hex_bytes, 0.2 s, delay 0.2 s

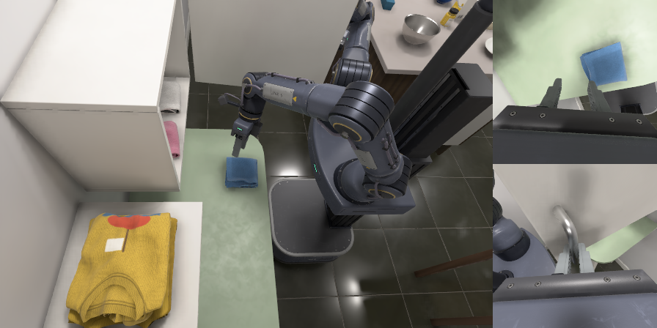R 272 564 735, -40 57 -71, -87 0 49, 12. L 41 729 498, -16 94 -31, 41 35 84, 44. Base. Camera 1735, 8 85 52, 100 -9 0

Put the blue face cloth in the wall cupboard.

800800800800800800FFF80C9039247517A9684999800800800
